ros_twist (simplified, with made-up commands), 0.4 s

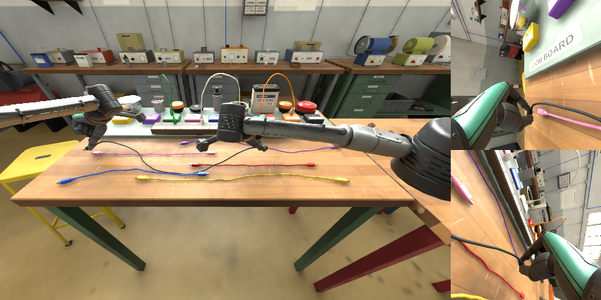R 570 -114 925, 11 -59 -80, 99 -1 14, 1, tips 12 33 125, 18 53 126, 7 45 63, -10 43 56, -22 42 51. L 600 464 904, -34 47 -81, -77 -63 -5, 1, tips 14 -33 125, 16 -56 126, 7 -44 67, -10 -42 59, -21 -41 54. Base. Head 0 27. Camera 189 0 1221, 77 0 -64, 0 -100 0

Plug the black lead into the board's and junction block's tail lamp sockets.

right_twist: {linear: {x: 0.089, y: -0.121, z: 0.071}, angular: {x: 0.54, y: -0.26, z: -0.37}}
right_gripper: {position: 0.000}
right_thumb: {thumb_x: 0.000, thumb_y: 0.000, thumb_z: 0.000}
right_index: {index_x: 0.000, index_y: 0.000, index_z: 0.000}
right_middle: {middle_x: 0.000, middle_y: 0.000, middle_z: 0.000}
right_ring: {ring_x: 0.000, ring_y: 0.000, ring_z: 0.000}
right_little: {little_x: 0.000, little_y: 0.000, little_z: 0.000}
left_twist: {linear: {x: 0.005, y: -0.218, z: 0.046}, angular: {x: -0.44, y: -0.33, z: -0.03}}
left_gripper: {position: 0.000}
left_thumb: {thumb_x: 0.000, thumb_y: -0.003, thumb_z: -0.001}
left_index: {index_x: 0.000, index_y: 0.000, index_z: 0.000}
left_middle: {middle_x: 0.000, middle_y: 0.000, middle_z: 0.000}
left_ring: {ring_x: 0.001, ring_y: 0.001, ring_z: 0.003}
left_little: {little_x: -0.001, little_y: 0.000, little_z: 0.003}
cmd_vel: {linear: {x: 0.000, y: 0.000}, angular: {z: 0.000}}
head: {pan: 0.00, tilt: 0.00}
